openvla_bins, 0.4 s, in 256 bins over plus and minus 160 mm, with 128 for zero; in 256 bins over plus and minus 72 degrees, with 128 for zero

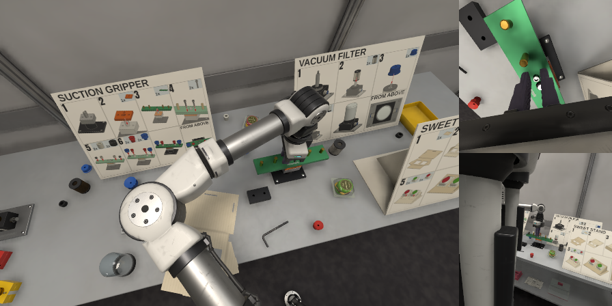R 171 13 624, 3 49 87, -2 -87 49, 15. Base. Camera 655, -4 -49 -87

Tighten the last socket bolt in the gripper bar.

129 132 129 126 86 53 36 128 128 128
